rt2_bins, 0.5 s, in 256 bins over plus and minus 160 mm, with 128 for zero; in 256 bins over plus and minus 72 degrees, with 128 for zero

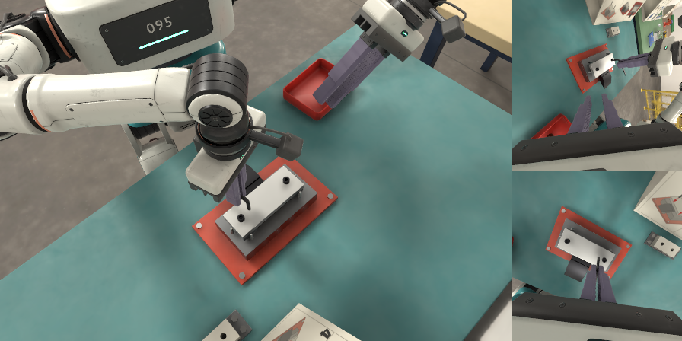R 480 -6 111, -3 -3 -100, 57 -82 0, 5. L 408 210 165, 0 -71 -71, 0 -71 71, 26. Base. Camera 750 -60 655, -47 17 -87, 43 90 -6

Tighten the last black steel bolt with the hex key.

0 130 167 136 118 142 230 255 128 128 128 128 128 128 203 128 128 128
